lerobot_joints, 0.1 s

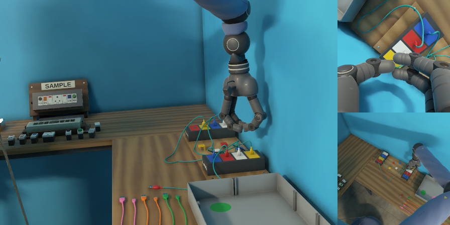R joints 90 34 -112 84 -66 -1 16, 872 -258 139, 7 -1 -100, -55 83 -4, 0, tips 0 -9 158, 15 8 160, -15 8 160. Torso joints 863. Base. Camera 339 -1481 537, 23 94 -24, 97 -25 -6
{"j1.pos": 90.4, "j2.pos": 34.4, "j3.pos": -112.2, "j4.pos": 83.7, "j5.pos": -66.1, "j6.pos": -0.8, "j7.pos": 16.1, "grip.pos": 0, "thumb_x.pos": 0.0, "thumb_y.pos": -9.4, "thumb_z.pos": 158.5, "index_x.pos": 15.2, "index_y.pos": 7.8, "index_z.pos": 160.1, "middle_x.pos": -15.2, "middle_y.pos": 7.8, "middle_z.pos": 159.8, "t1.pos": 863.3, "forward.pos": 0.0, "left.pos": 0.0, "turn_left.pos": 0.0}

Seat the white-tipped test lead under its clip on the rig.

{"j1.pos": 92.1, "j2.pos": 30.9, "j3.pos": -115.4, "j4.pos": 88.8, "j5.pos": -64.4, "j6.pos": -3.1, "j7.pos": 3.1, "grip.pos": 9, "thumb_x.pos": 0.0, "thumb_y.pos": -19.4, "thumb_z.pos": 158.5, "index_x.pos": 15.2, "index_y.pos": 17.3, "index_z.pos": 160.2, "middle_x.pos": -15.2, "middle_y.pos": 17.2, "middle_z.pos": 159.9, "t1.pos": 865.1, "forward.pos": 0.0, "left.pos": 0.0, "turn_left.pos": 0.0}
